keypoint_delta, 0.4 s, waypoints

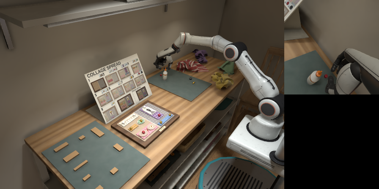R 181 727 1489, 1 100 -1, -94 1 33, 6, tips 24 47 155, 25 86 157, 9 61 105, -14 57 94, -31 56 85. Base. Camera 790, 1 54 84, 100 -3 0

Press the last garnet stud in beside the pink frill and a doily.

R493518503503500503494499504t500500500i500499500m500500500r500500500l501500499 B500500500
